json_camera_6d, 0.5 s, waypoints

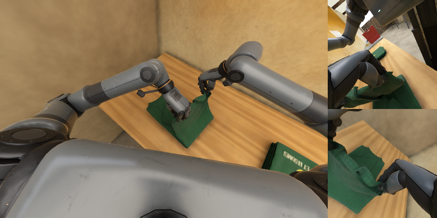R 205 -88 544, 16 59 79, -72 -48 51, 0, tips 14 38 124, 24 53 126, 6 57 127, -13 48 121. L 64 38 478, 17 61 78, -72 -46 52, 3, tips 15 -32 124, 24 -51 125, 6 -53 127, -13 -49 121. Base. Head 9 62. Camera 671, 0 -47 -88
{"right": {"position": [0.205, -0.088, 0.544], "rotation": [-0.678, 0.648, -0.347, -0.716, -0.478, 0.508], "gripper": 0.000, "thumb": [0.014, 0.038, 0.124], "index": [0.024, 0.053, 0.126], "middle": [0.006, 0.057, 0.127], "ring": [-0.013, 0.048, 0.121]}, "left": {"position": [0.064, 0.038, 0.478], "rotation": [-0.675, 0.647, -0.355, -0.718, -0.462, 0.521], "gripper": 0.003, "thumb": [0.015, -0.032, 0.124], "index": [0.024, -0.051, 0.125], "middle": [0.006, -0.053, 0.127], "ring": [-0.013, -0.049, 0.121]}, "base": [0.000, 0.000, 0.000], "head": [0.156, 1.083]}

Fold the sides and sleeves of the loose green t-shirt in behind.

{"right": {"position": [0.216, -0.080, 0.540], "rotation": [-0.697, 0.634, -0.336, -0.699, -0.493, 0.519], "gripper": 0.000, "thumb": [0.023, 0.080, 0.101], "index": [0.022, 0.026, 0.112], "middle": [0.006, 0.040, 0.118], "ring": [-0.012, 0.047, 0.121]}, "left": {"position": [0.072, 0.042, 0.475], "rotation": [-0.693, 0.631, -0.347, -0.701, -0.479, 0.529], "gripper": 0.000, "thumb": [0.023, -0.075, 0.102], "index": [0.022, -0.024, 0.111], "middle": [0.006, -0.036, 0.117], "ring": [-0.012, -0.048, 0.121]}, "base": [0.002, 0.000, 0.015], "head": [0.156, 1.082]}
